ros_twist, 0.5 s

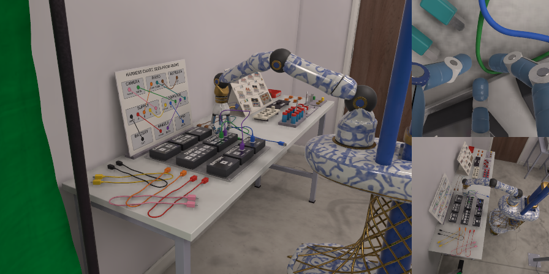R 672 -25 824, 0 -1 -100, -51 86 -1, 22, tips 0 -19 147, 16 9 146, -16 9 146. Base. Camera -103 1365 1375, 49 -80 -34, -85 -53 0

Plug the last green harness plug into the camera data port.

twist: {linear: {x: 0.000, y: 0.000, z: -0.007}, angular: {x: 0.00, y: 0.00, z: 0.00}}
gripper: {position: 0.013}
thumb: {thumb_x: 0.000, thumb_y: 0.011, thumb_z: 0.000}
index: {index_x: -0.009, index_y: -0.004, index_z: 0.000}
middle: {middle_x: 0.009, middle_y: -0.004, middle_z: -0.001}
cmd_vel: {linear: {x: 0.000, y: 0.000}, angular: {z: 0.000}}
